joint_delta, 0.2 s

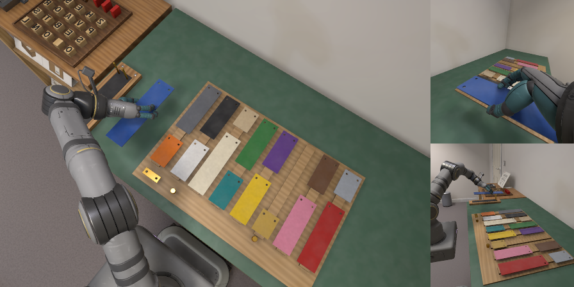R joints -47 45 25 65 110 -101 -11, 445 349 1011, 66 0 -75, 13 -99 11, 47, tips 13 7 104, 18 60 105, 3 73 106. Torso joints 510. Base. Camera 248 -6 1702, 30 17 -94, 58 -81 4

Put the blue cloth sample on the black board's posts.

R496537497517495526548485t500507500i500500500m500493499 B500500500
